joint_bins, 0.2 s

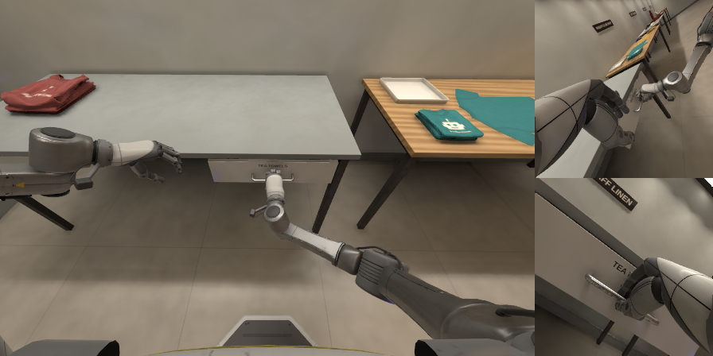R joints 29 13 -60 66 -63 -53 109, 704 -15 692, 72 0 -69, 69 0 72, 6, tips 17 40 134, 23 62 135, 7 63 135, -12 63 131. L joints 72 95 -104 119 -7 14 81, 529 290 929, 17 -24 -96, -53 79 -30, 37, tips 14 -24 135, 25 -77 136, 7 -77 135, -12 -77 131. Torso joints 668. Base. Head 0 49. Camera 132 1 1364, 66 0 -75, 0 -100 0

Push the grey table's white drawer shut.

129 128 128 126 128 129 129 0 128 128 128 128 128 128 128 128 128 128 128 128 128 128 128 128 128 128 128 92 128 128 128 128 128 128 128 128 128 128 128 128 128 128 128 128 128 128
